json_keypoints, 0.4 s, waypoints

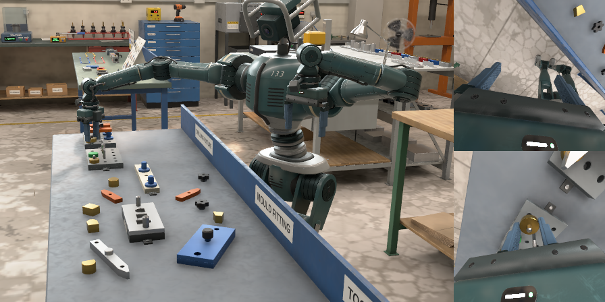R 440 -636 78, 1 0 -100, -96 -28 -1, 37. L 339 358 285, 0 0 -100, 0 -100 0, 110. Base. Camera 1603 1337 666, -67 -69 -27, -72 69 2
{"right": {"points": [438.9, -636.5, 198.1, 467.5, -628.2, 78.4, 412.9, -644.1, 77.8]}, "left": {"points": [339.2, 358.6, 405.0, 339.4, 293.5, 285.0, 339.2, 423.5, 285.0]}, "base": [0.0, 0.0, 0.000]}

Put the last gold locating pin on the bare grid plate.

{"right": {"points": [439.1, -635.5, 180.6, 462.7, -629.0, 60.9, 418.7, -641.8, 60.3]}, "left": {"points": [338.9, 358.6, 405.0, 339.1, 293.5, 285.1, 338.9, 423.5, 285.0]}, "base": [0.2, -0.1, 0.000]}
